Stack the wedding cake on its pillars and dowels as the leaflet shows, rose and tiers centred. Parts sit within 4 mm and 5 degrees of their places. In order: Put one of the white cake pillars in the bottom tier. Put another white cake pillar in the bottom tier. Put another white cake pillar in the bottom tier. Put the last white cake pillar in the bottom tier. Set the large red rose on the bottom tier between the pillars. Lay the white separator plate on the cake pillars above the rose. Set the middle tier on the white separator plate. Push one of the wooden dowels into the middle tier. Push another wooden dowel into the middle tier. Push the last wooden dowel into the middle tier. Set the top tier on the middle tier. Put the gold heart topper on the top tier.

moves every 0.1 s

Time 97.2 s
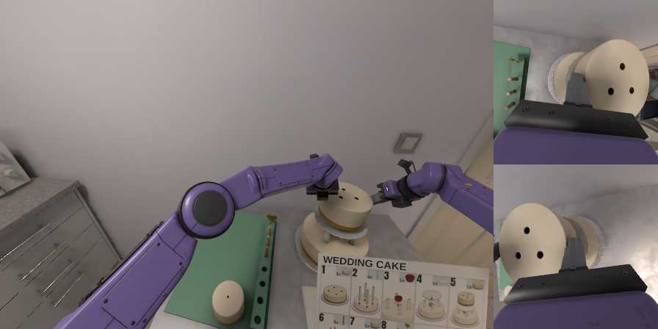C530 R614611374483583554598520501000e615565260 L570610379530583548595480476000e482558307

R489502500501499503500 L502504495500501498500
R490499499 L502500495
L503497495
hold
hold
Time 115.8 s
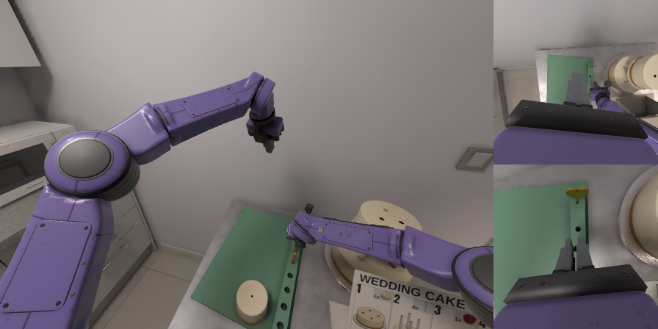C530 R553651367513586549597500474011e589566280 L521564385525587543587500451000e447534306

R505451498
R514446498
R524445496499501500500e515470481
R533445496499502500500
R536446495499503500500
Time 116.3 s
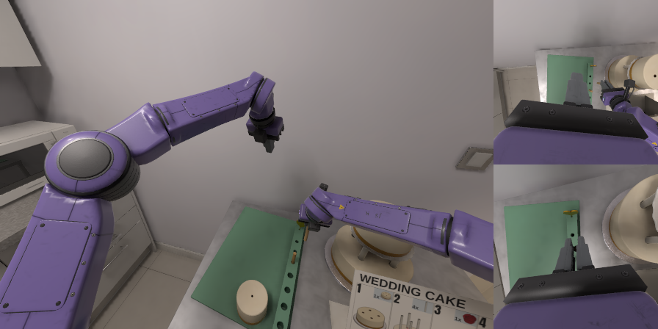C530 R561628365513587548596500473011e595554273 L521564385525587543587500451000e447534306

R539447494
R541448493500502500500
R543449493500502500500
R544450494500503500500
R544451494
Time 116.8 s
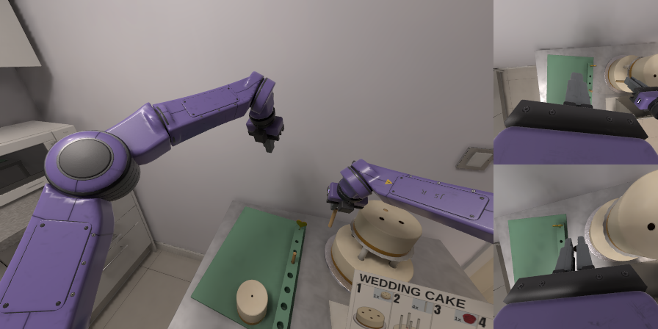C530 R579605363515587548595500470011e604545262 L521564385525587543587500451000e447534306

R544451494500502499500
R543451493500502499500
R544452493499503500500
R547457492499503500500
R550465492
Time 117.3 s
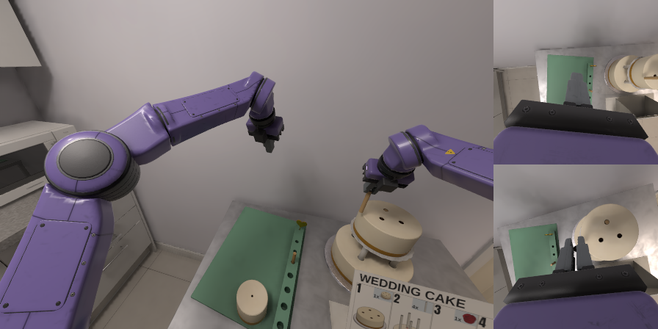C530 R599585360517587546594500466011e608541253 L521564385525587543587500451000e447534306

R550482491500502499500
R545497491
R530509493
R515513497500501500500
R504512499
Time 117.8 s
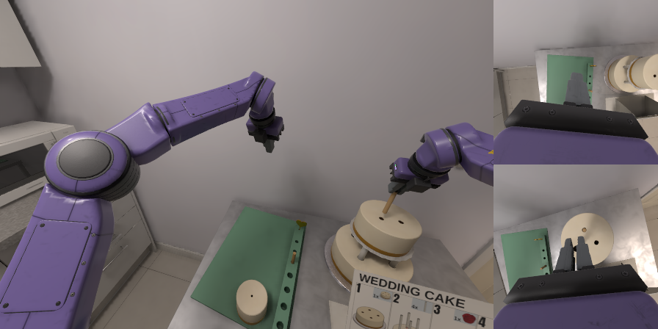C530 R613585357518587546594500465011e613542248 L521564385525587543587500451000e447534306

R499510500
R499508500
R500507500
hold
R500502500
